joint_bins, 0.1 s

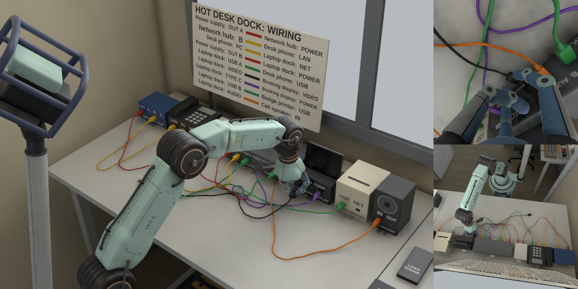R joints 14 26 70 7 63 -26, 606 -130 31, 12 2 -99, 98 17 13, 33, tips 0 28 102, 20 12 146, -19 11 147. Torso joints 41. Base. Camera -504 -883 1179, 59 56 -58, 65 -76 -7

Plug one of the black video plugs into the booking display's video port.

128 128 128 128 128 128 60 128 128 128 128 128 128 128 128 128 128 128 128 128
